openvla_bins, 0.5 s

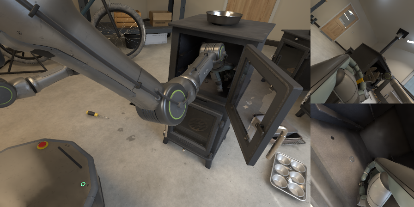R 319 -73 809, 37 81 46, 40 -58 71, 9, tips 19 36 129, 24 73 130, 8 53 82, -12 49 74, -25 48 66. L -159 -193 800, 81 37 -46, -58 60 -55, 4, tips 21 -38 129, 22 -67 130, 8 -53 74, -12 -52 66, -26 -50 60. Camera 921, 3 -81 -59

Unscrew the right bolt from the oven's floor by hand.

128 128 128 128 128 128 0 127 138 125 129 118 125 128 128 128 128 128 128 128 128 128 128 128 128 128 128 128 0 128 128 128 128 128 128 128 128 128 128 128 128 128 128 128
